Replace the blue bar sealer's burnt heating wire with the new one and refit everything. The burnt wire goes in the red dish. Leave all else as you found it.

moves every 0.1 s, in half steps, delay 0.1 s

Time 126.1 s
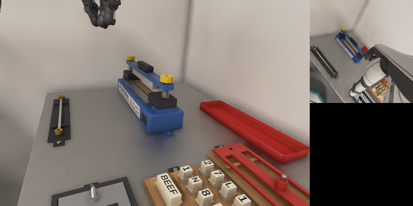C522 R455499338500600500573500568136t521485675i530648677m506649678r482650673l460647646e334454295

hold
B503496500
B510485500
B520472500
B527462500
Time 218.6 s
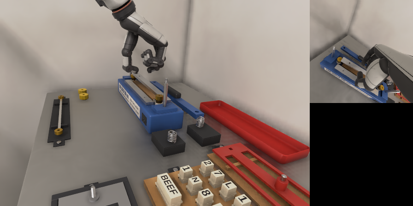C522 R489540411494600507589502546016t524540655i525593657m509561605r486557593l469555584e398473308

R513500491502500500500
R513500491
R511500491502500498500
R513500489504500498500
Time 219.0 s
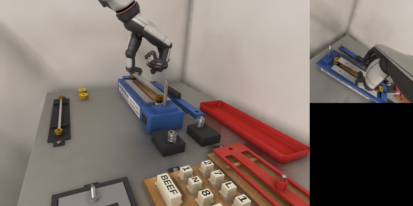C522 R492541409494600508588501547016t524540655i525593657m509561605r486557593l469555584e399473308

R513500489
R513500491
R509500493
hold
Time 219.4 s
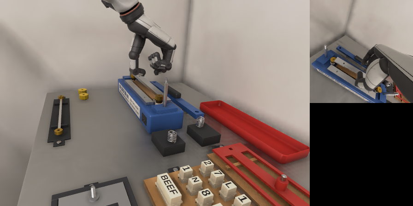C522 R495541408495599510588500547016t524540655i525593657m509561605r486557593l469555584e399473307

hold
hold
R500498498
hold
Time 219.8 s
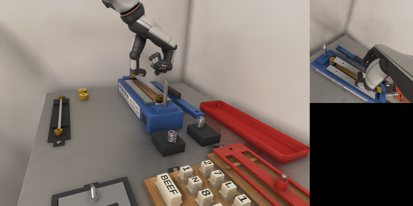C522 R495541407495599510588500547016t524540655i525593657m509561605r486557593l469555584e399473307

hold
hold
R498520498502500500500
R496542498502498500500
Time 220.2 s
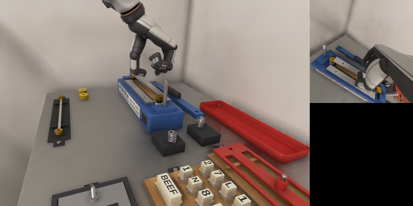C522 R495541407495599510588500547016t524540655i525593657m509561605r486557593l469555584e399473307

R496548498
R498534498500498500500
R498518498
hold
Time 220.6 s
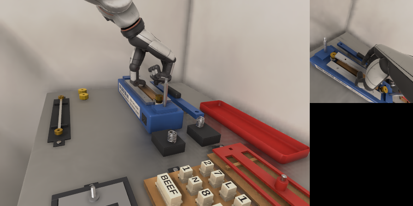C522 R495550407494599510588500548016t524540655i525593657m509561605r486557593l469555584e400473308

hold
hold
Rt500503500i500497500
Rt500505500i500495500
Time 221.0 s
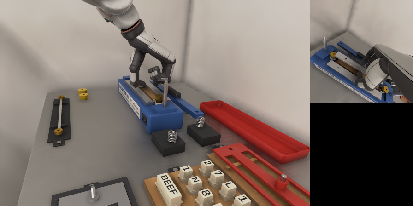C522 R495551407494599510588500548016t524540655i525593657m509561605r486557593l469555584e400473308

Rt500505500i500495500
Ri500495500
Rt500502500i501495500
R500498498t500498500i501495500
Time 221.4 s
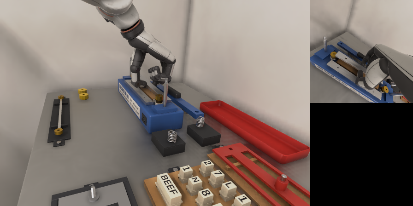C522 R495551407494599510588500548008t524545655i525587657m509561605r486557593l469555584e400473308

Ri500498500
Rt500503498i500496498m500500499r500500499l501500499
Rt501509496i501492495m500500496r500500496l501501496
Rt501512495i502489494m500500495
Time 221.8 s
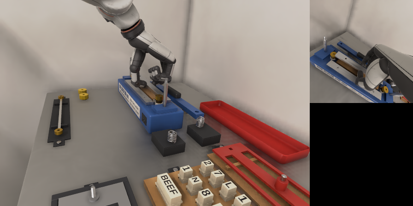C522 R495551407494599510588500548007t524544654i525584657m509561605r486557593l470555584e400473308

Rm500500495r500500496l501501496
Rt501512496i502489495m500500495r500500496l501501497
Rm500500496r500500496l501501497
Rm500500496r500501496l500501497
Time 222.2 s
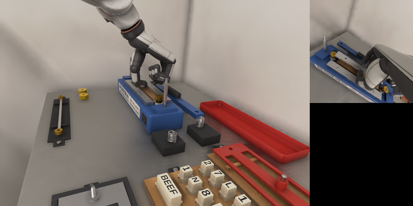C522 R495551407494599510588500548005t524546654i525584656m509561598r486557587l470557579e400473308

Rm500500496r500501496l500501497
Rm500500496r500501496l500501497
Rm500500496r499501496l500501497
hold
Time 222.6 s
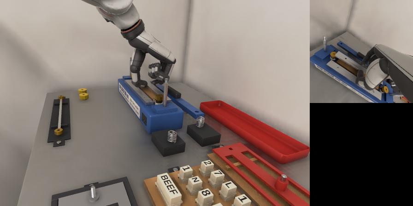C522 R495551407494599510588500548005t524546654i525584656m509562593r486558583l470558575e400473308

Rm500502497r499502498l500501498
hold
hold
Rr500502499
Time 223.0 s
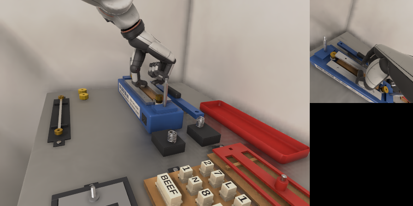C522 R495551407494599510588500548006t524546654i525584656m509563589r486560580l469560572e400473308

hold
hold
R498496498
R498488498
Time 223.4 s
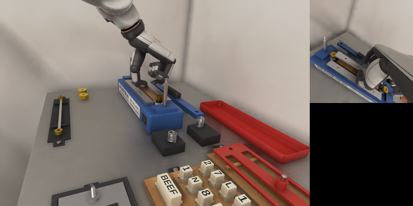C522 R495551407494599510588500548006t524546654i525584656m509564589r486561579l469560572e400473308

R498480498
R500476500496504498500
R500476500492508495500
R498476500490510495500
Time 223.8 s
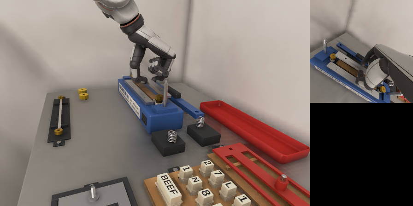C522 R495547407496600508589500546006t524546654i525584656m509564589r486561579l469560572e399473308

R496474500488510495500
R498476502490510495500
R498480502492508497500
hold
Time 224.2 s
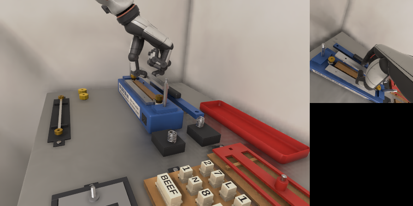C522 R495542408500600502592500539006t524546654i525584656m509564589r486561579l469560572e399474310

R500496498
hold
hold
hold
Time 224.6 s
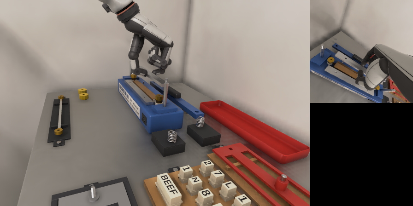C522 R495542407499600500592500538006t524546654i525584656m509564589r486561579l469560572e400474311

hold
hold
R479496494
R455496487
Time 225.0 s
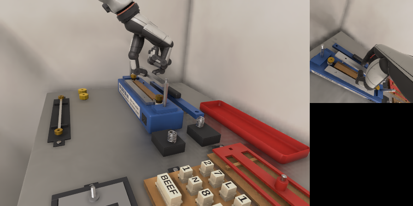C522 R495542407499600500592500538006t524546654i525584656m509564589r486561579l469560572e400474311

R429494483500500498500
R415496483
R406498494
R405502506
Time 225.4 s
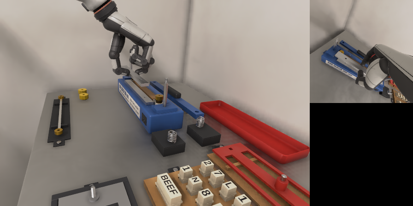C522 R479541405501600501592499538006t524546654i525584656m509564589r486561579l469560572e392472303

R404504518
R409508525
R415526528
R429548523
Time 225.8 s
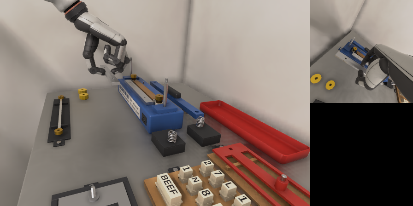C522 R461542408501600501592499538006t524546654i525584656m509564589r486561579l469560572e387471297

R458570514
R483584504
R496580500
R500562498
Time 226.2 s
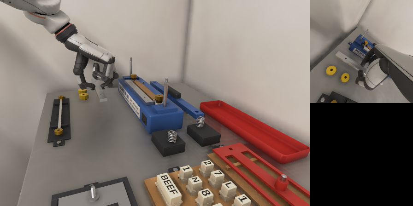C522 R450559412500600500592500538006t524546654i525584656m509564589r486561579l469560572e387471299

R502542498
R500530498
R500512498
hold
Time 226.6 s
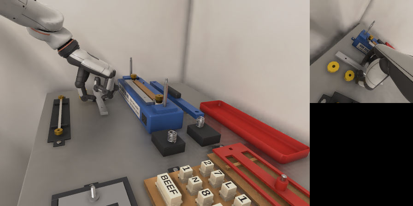C522 R450568412500600500592500539006t524546654i525584656m509564589r486561579l469560572e388471302

hold
Rt501509497i501492497
Rt500503499i500497499
Rt500499500i500501500
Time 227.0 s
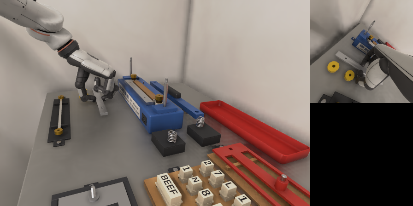C522 R450568412500600500592500538006t524546654i525584656m509564589r486561579l469560572e388471302

Rt500499500
Rt500498500i500502500
R500500498t500498500i499503500
Rt500494500i499508500m500499502r500499502l500499502
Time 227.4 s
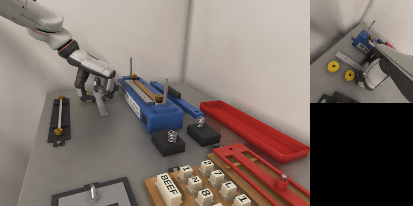C522 R450568412500600500592500538009t524544655i525585656m509564589r486561579l469560572e388471302

Rt500494500i499510500m500499508r500500505
Rt500497500i499509501m500499508r500497508l501497507
Ri499506501m500500509r500499504l501498504
R500496498m500500508r500496506l501498507
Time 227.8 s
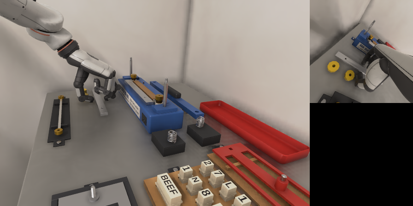C522 R450568412500600500592500538018t524539655i524595656m509562597r486559586l469557577e388471302

R500478498t500501500m500500507r500498507l501499506
R500454498i500500501
R504428498500500502500i500497500r500500503
R508414499498500504500l500500501
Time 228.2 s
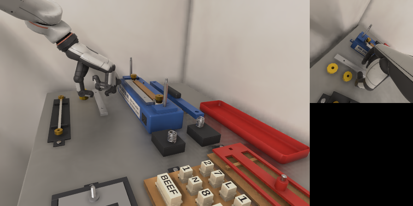C522 R450561412500600500592500538019t524540655i524597657m509562605r486557593l470556584e388471300

R512406501495500508500i500497500
R514412501495500512500m500500501
R514432499497500510500i500499500
R508456499497500506500
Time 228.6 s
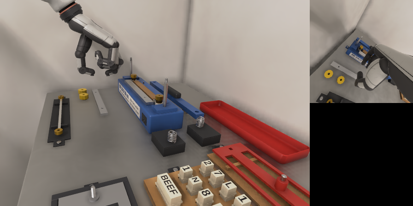C522 R453542412494600498592506538017t524540655i524594657m509562605r486557593l469555584e388471300

R504478498
hold
hold
hold
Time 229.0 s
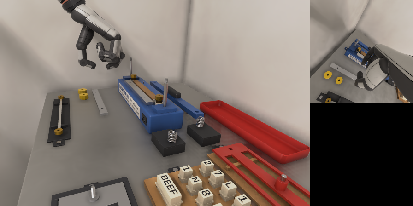C522 R453539412492600497592508538017t524540655i524594657m509562606r486557593l469555584e389471302

R500498498t505502501i500504502m500500501
Rt535520503i497528510m499503524r500499506l501500502
Rt561545492i498566507m496538563r498512548l500499519
Rt562569472i507590487m496612562r491571577l490531557
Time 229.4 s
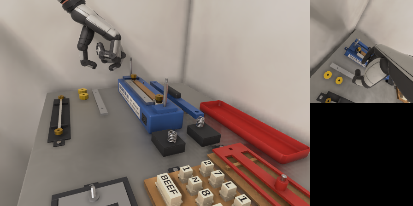C522 R453538412492600497592508538016t546550659i522612665m509562621r486555598l470555586e389471302

Rt530578455i514575473m498640519r490634546l474589553
Rt496565455i512536480m501613473r491633493l473615512
Rt483538473i509513488l480580484
Rt491513489i504502498m501513489l495524487
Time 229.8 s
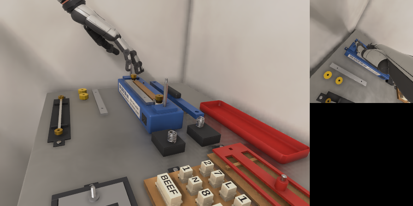C522 R453539412492600497592508538044t590639610i534698644m505710653r475693651l443656637e389471302

Rt496496508i504491508m501466524r501491508l498501499
Rt492484519i504480518m501386526r505423532l505467518
Rt479475525i503464526m501349470r509362497l519411507
Rt468474519i502473518m501389416r509372436l526392461
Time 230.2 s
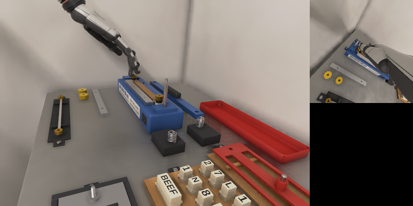C522 R453538412492600497592508538003t577635620i540685655m507633679r479653669l444646642e389471302

Rt473482510r498432418l519427436
Rt484492503i500490505r501487446l509480446
Rt495496502m501501492r502500487l504500481
Rt500497500r501503495l502501495
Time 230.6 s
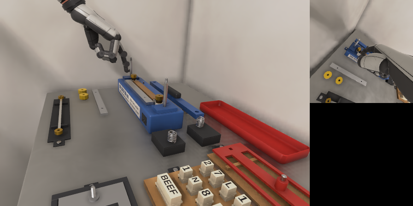C522 R453538412492600497592508538000t546613634i541659671m507557593r485552588l468553584e389471302

R497504506r501501497l501501497
R492514521t500499499l500500497
R489528529r500500498l500500497
R489540529500498500500r500500498l500500498
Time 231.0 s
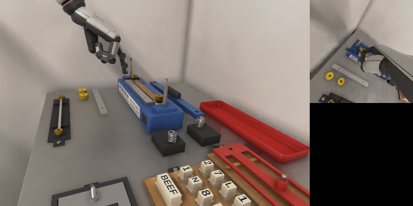C522 R452541415492600497592508538000t547611634i541656672m508557591r486553585l469553580e389472303

R490540521l500501498
R495530508
R500516498
R502504496
